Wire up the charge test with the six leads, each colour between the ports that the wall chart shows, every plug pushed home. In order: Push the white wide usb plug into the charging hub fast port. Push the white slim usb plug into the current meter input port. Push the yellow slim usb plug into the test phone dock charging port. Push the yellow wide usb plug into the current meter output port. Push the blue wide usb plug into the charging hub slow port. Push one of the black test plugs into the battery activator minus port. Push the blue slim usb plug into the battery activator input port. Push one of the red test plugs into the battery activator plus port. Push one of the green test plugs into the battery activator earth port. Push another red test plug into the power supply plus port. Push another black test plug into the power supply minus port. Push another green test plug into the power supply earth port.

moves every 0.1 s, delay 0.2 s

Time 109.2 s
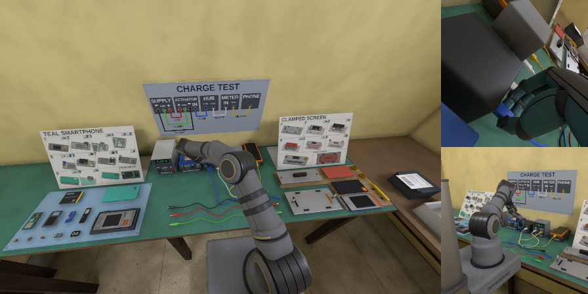C544 R484661373500600500599500511010t513527604i520550605m505550605e511586317 E494544

R498499508
R498500508
R498500508
R498500508
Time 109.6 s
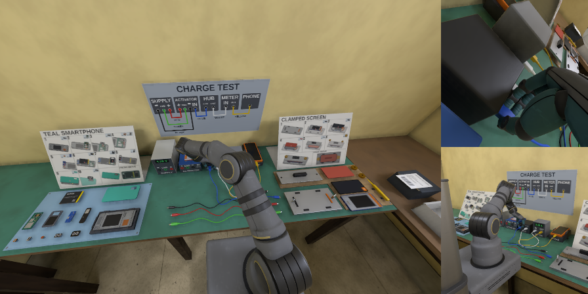C544 R483661374501600500599499511010t512527604i520550605m505550605e510588318 E494544

R498500507502500501500
R498500506503500501500
R498499506504500501500
R499499506
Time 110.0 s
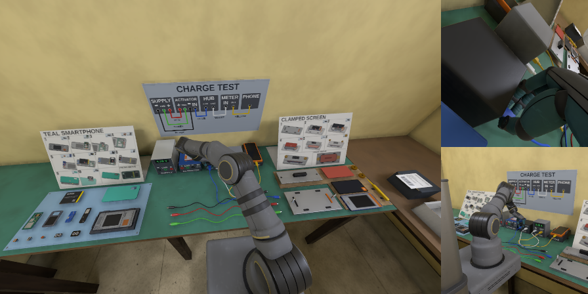C544 R483661375500600501599500510010t512528604i520550605m505551605e509588318 E494544

hold
R500499506502499501500
R500499504
R501499501
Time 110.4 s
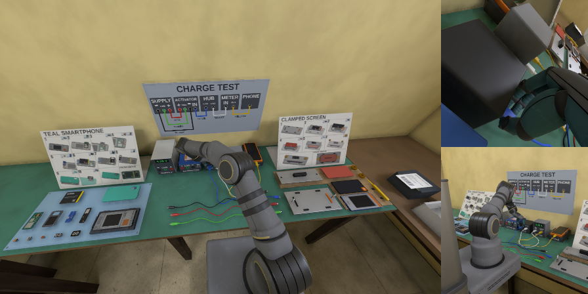C544 R483661375500600503599500510010t511528604i520550605m505551605e510587317 E494544

R501499499e504498502
R501499498500500500500
R501499498
hold
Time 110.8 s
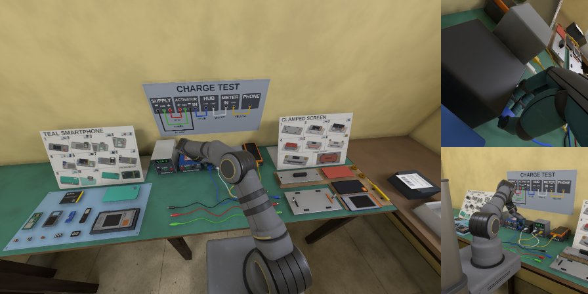C544 R483661374500600504599500511010t513528604i520550605m505550605e511586317 E494544

hold
hold
Re492496494
Re485493489
R501499499e480491485
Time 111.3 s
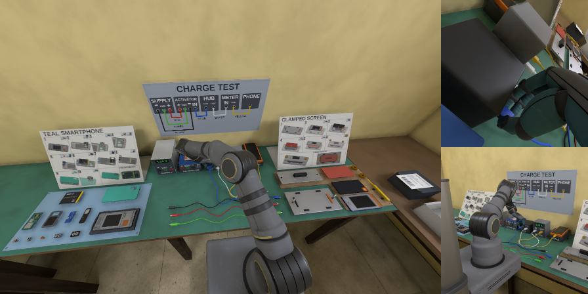C544 R483661374500600504599500511010t513528604i521550605m505550605e511585316 E494544

Re479493485
Re479495484
Re479497484
Re479499485
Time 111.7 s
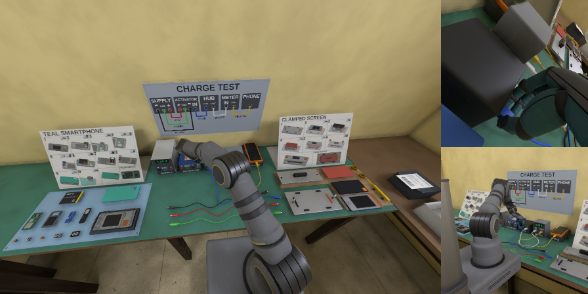C544 R484661374500600504599500511010t513527604i521550605m506550605e503583311 E494544

Re479502485
Re479504485
Re479506485
R501499500t502515495i498492497m499493497e483506487
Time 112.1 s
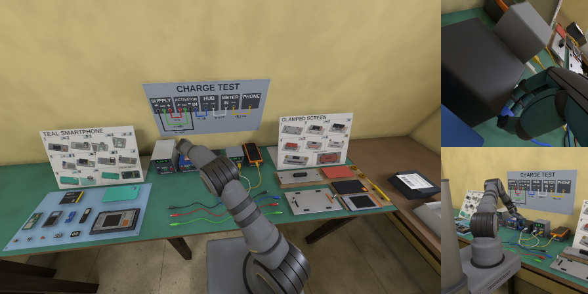C544 R484661374500600504599500510010t514527604i521550605m506550605e496583305 E494544

Rt500501500i500499500m500499500e490504493
R501499501t500499500i500501500m500501500
Rt500499500i500502500m500502500
Rt500499499m500502499
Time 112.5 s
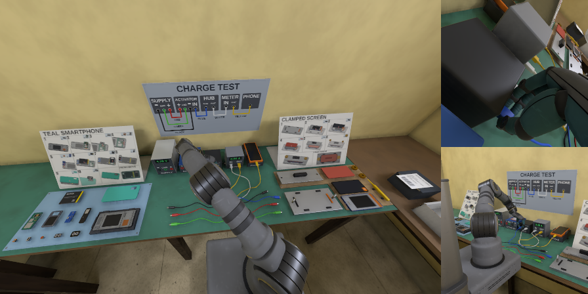C544 R484661374500600504599500511013t513526605i521552606m505551606e491585302 E494544

Rt500498500i500502500m500502500
Rt501496500i500503500m500503500
hold
Rt500499500i500502500
Rm500501500
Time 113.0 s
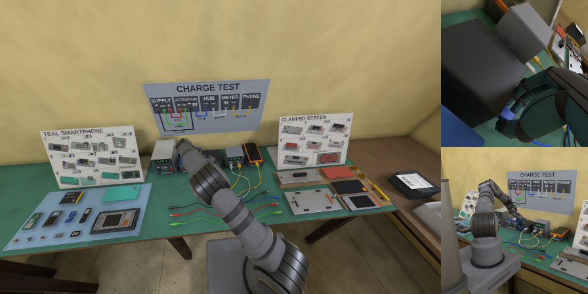C544 R484661374500600504599500510020t514522604i521555606m505555605e491585302 E494544

R501499500
R501498499i499500500
R501495498t499500500
R502490495
R502484490
R503479482
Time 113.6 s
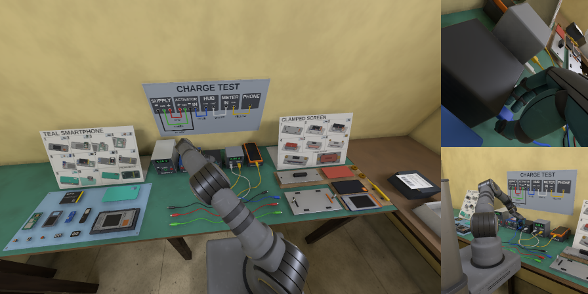C544 R484660374500600504599500510021t513522604i520556606m505556605e491584301 E494544

R504478475500496500500
R507482471500489500500
R512487472500483499500
R519492475499480499500
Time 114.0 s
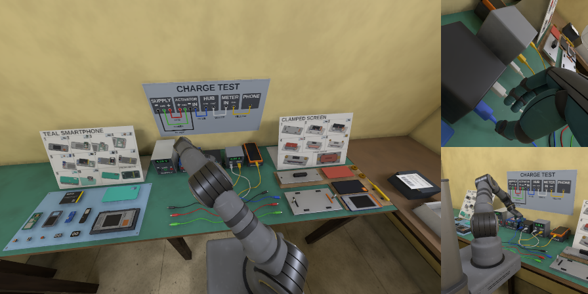C544 R485653367499600505599500514021t513522604i520556606m505556605e494573293 E494544

R525495480499479499500
R529497484499479499500
R531498488499479499500
R532499490499479499500
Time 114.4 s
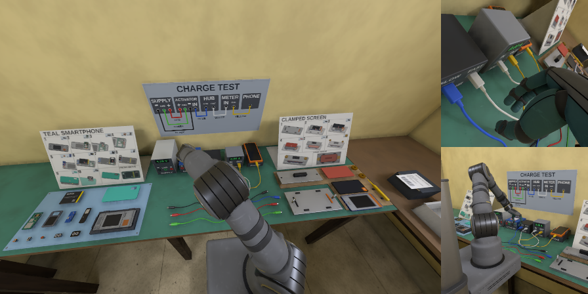C544 R492650358499600504592499539021t513522604i520556606m505556605e502561283 E494544

R533499491499479500500
R534499492499479500500
R533499492500479500500
R533500493500479499500
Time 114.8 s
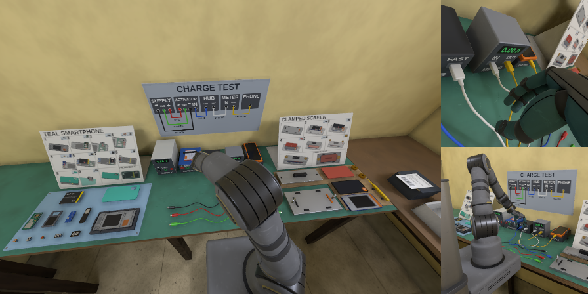C544 R503650354499600503578499562021t513522604i520556606m505556605e514554277 E494544

R533500492500480499500
R533500492499480499500
R532500494499479500500
R532500498499479499500
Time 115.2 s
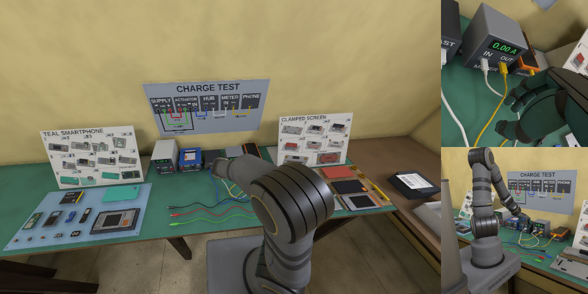C544 R516650351499600502558499581021t513522604i520556606m505556605e527550272 E494544

R531500502500479499500
R532500505500479499500
R532500506500480500500
R533501504499481500500
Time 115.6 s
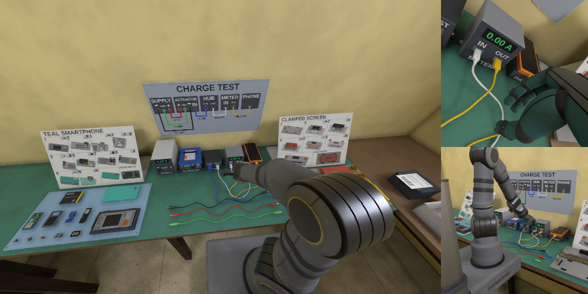C544 R527650350499600501534499594021t513522604i520556606m505556605e536549268 E494544

R533501501499482500500
R534501497500481499500
R534505492500480499500
R533511485499479499500
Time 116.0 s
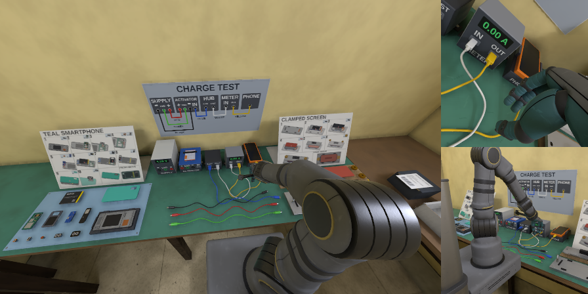C544 R539650351499600500510500600021t513522604i520556606m505556605e544550267 E494544

R530514482499480499500
R525513486500484499500
R520512493500489499500
R512508498
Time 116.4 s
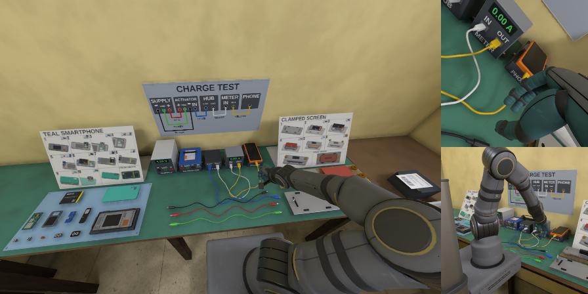C544 R551654345500600500484500599021t513522604i520556606m505556605e572561258 E494544

R505504500499498500500
hold
hold
hold
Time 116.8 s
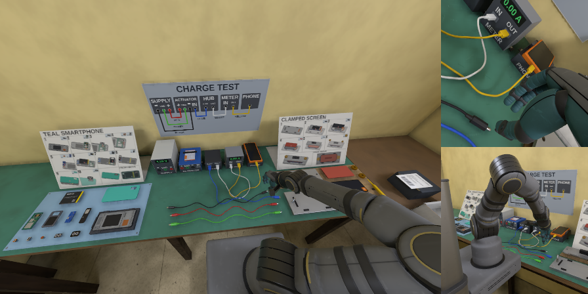C544 R555656344500600500476500597021t513522604i520556606m505556605e578566256 E494544

hold
hold
R499500501
hold
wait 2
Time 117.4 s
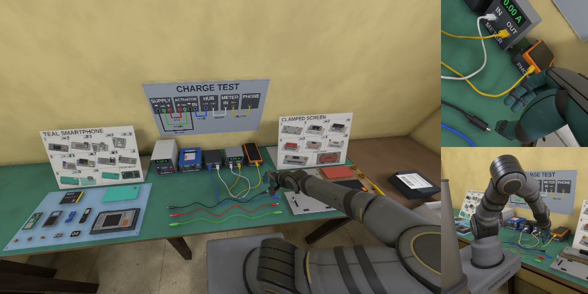C544 R554656344500600500476500597021t513522604i520556606m505556605e577566256 E494544

R503507499500494500500t500499500i500501500m500501500
R505515499500488500500
R505524499500487500500
R502528500500491500500
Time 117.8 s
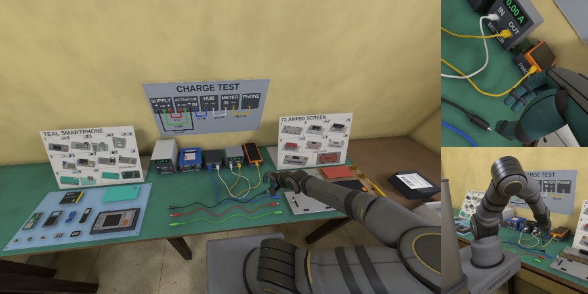C544 R555659344500600500470500595022t513522604i520556606m505557605e582570256 E494544

R498526499500495500500
R495522498
R492514497
R491507496
